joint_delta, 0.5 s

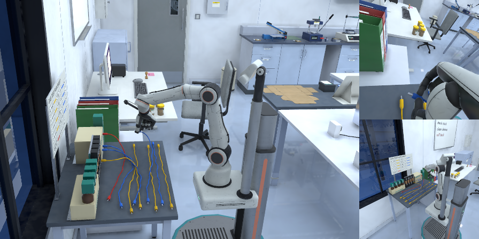R joints 28 7 104 -54 74 91, 505 -345 107, 27 1 -96, -49 -86 -14, 0, tips 25 53 154, 28 79 156, 9 64 89, -14 61 79, -31 59 72. Torso joints 347. Base. Camera 560 1735 1109, -14 -91 -40, -99 13 4

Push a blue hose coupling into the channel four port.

R500585448613338356501t504521488i502480488m500500500r500500500l501499501 B500500500
